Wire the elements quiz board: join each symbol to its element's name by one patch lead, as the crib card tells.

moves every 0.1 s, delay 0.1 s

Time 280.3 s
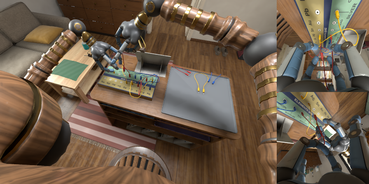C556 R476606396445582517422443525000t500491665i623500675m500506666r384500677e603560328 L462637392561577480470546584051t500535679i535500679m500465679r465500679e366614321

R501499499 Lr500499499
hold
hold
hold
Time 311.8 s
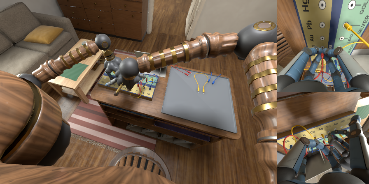C556 R481645367486586548477450583000t500491665i623500675m499506666r384500677e591554332 L468662386522597492455517588006t500511678i514499678m500486677r488501678e370609329

Rt500506496i503500498m501492494r497500499 L500499499500500501500
Rt500491505i513500491m501510503r486500492 L500499498
Rt500474510i520500485m501531510r476500485 L500500498
Rt500470511i519500486m501538511r478500486 L500501499500501500500
Rt500475507i513500490r485500490 L501502499
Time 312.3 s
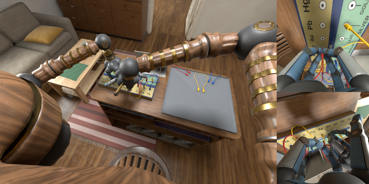C556 R481645367486586548477450583028t500475673i632500669m500523672r367500667e591554332 L467662385521597492455517588006t500511678i514499678m500486677r488501678e370609330

Rt500486503r491500493 L501503499
Rt500494501i506500495 L501503499
Rt500499499 L500503499
R501498498t500499500i505500496r497500498
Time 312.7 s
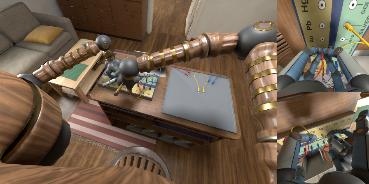C556 R481645367486586548477450583068t500456678i639500664m500544677r356500660e591554332 L468664385521597491456517588006t500511678i514499678m500486677r488501678e370609329

R501497499i505500496
R501494499i505500496r498500498e497496500
R500491499i504500496e497494500
R500488498e499493499
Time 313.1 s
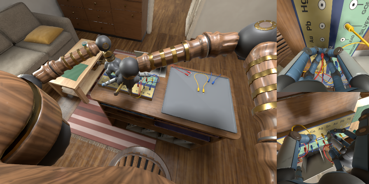C556 R481644367486586548477450583069t500456678i643500660m500545677r354500657e591552332 L467665385521597491456517588006t500511678i514499678m500486677r488501678e370610329

R501486499e502491498
R501486499
R500489499
R501494499
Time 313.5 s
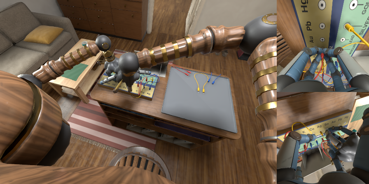C556 R481637367486586548477450583069t500456678i646500658m500545677r354500657e591548331 L467664386521597491456517588006t500511678i514499678m500486677r488501678e370609329

hold
hold
hold
R500494499t500505493m500494493 L500503499t500477484i465501474m500533476r534499474
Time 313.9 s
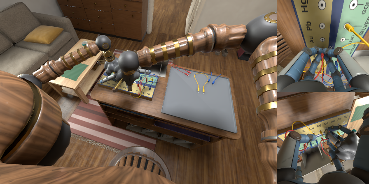C556 R481637367486586548477450583069t500456678i646500658m500545677r354500657e591548331 L467664386521597491456517588006t500511678i514499678m500486677r488501678e370609329

R500486499t500509488m500489485 L500506499t500476483i463501472m500535474r535499472
R501476498t500511487m500489487 L500508499501500501500t500475482i463501471m500535473
R503466499t500511491m500490492e504480495 L500509498r535499472
R509460499t500508496m500489498e509473491 L501508498
